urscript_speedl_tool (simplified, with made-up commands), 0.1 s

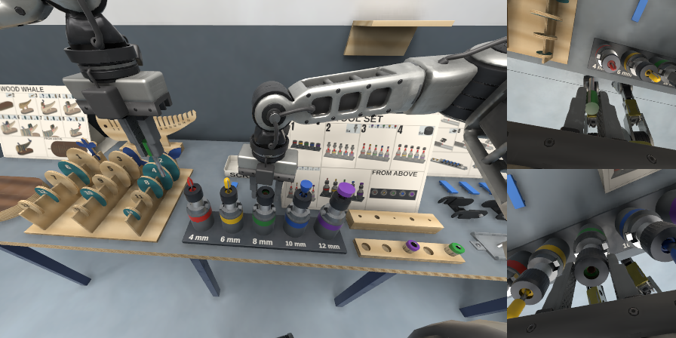R 28 309 261, 0 100 0, 98 0 -21, 41. L -187 175 254, 0 100 0, 100 0 -6, 15. Base. Camera 462, 0 66 75, 100 0 0

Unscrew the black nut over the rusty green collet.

right: speedl(in_tool([0.000, 0.000, 0.000, -0.01, 0.01, -2.02]), a=5)
right: rq_move(253)
left: speedl(in_tool([0.000, 0.000, 0.000, 0.00, 0.00, 0.00]), a=5)
left: rq_move(255)
set_base([0.000, 0.000, 0.00])
